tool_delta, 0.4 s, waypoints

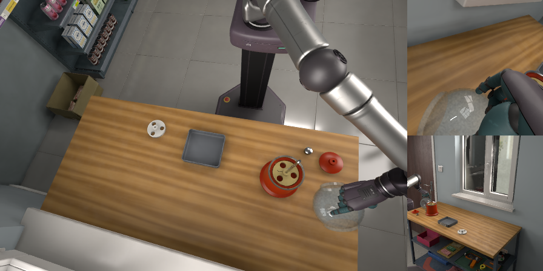R 361 787 19, 4 98 -21, -98 0 -21, 56, tips 15 -1 126, 15 95 126, 7 44 68, -10 41 61, -21 40 55. Base. Camera 939, -13 93 35, 99 14 0

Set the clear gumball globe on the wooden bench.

R451500495500506502499t500499500i500501500m500500498r500501498l500500498 B500500500
